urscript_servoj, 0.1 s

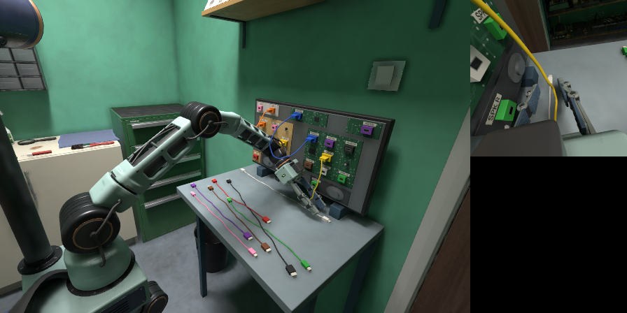R joints 4 51 3 69 -59 69 111, 661 -251 40, 3 -79 -62, -100 -6 2, 46. Torso joints 147. Base. Camera -14 -516 488, 65 67 -37, 72 -69 2
servoj([0.0750, 0.8974, 0.0442, 1.2015, -1.0384, 1.2041, 1.9431])
rq_move(169)
set_torso([0.147])
set_base([0.000, 0.000, 0.0000])

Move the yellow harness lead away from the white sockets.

servoj([0.0677, 0.8914, 0.0454, 1.2019, -1.0348, 1.2132, 1.9425])
set_base([0.000, 0.000, -0.0001])
